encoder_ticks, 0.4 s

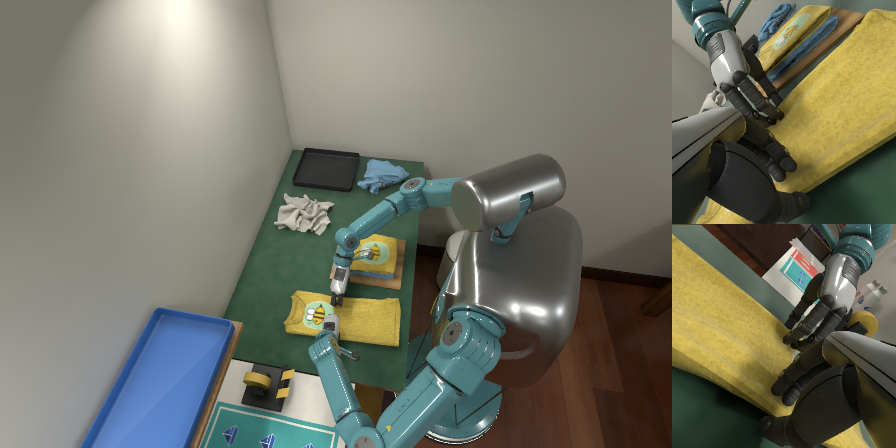R joints 66 11 -83 71 91 -48 -49, 459 71 17, -1 9 -100, -8 99 9, 23, tips 15 27 125, 21 66 125, 4 65 125. L joints 40 58 -60 107 79 -40 -33, 425 199 17, 4 -8 -100, -42 90 -9, 23, tips 15 -27 125, 21 -66 126, 4 -66 125. Torso joints 298. Base. Camera 164 594 1195, 30 -54 -78, -90 -43 -5
2798,2179,1105,2853,3088,1504,1491,23,15,27,125,21,66,125,4,65,125,2508,2713,1366,3263,2953,1595,1674,23,15,-27,125,21,-66,126,4,-66,125,298,0,0,2048

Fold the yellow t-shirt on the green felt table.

2796,2176,1105,2847,3089,1504,1486,16,15,34,123,21,63,124,4,64,124,2507,2709,1364,3258,2952,1596,1671,15,16,-34,123,21,-60,125,4,-64,124,298,0,0,2048
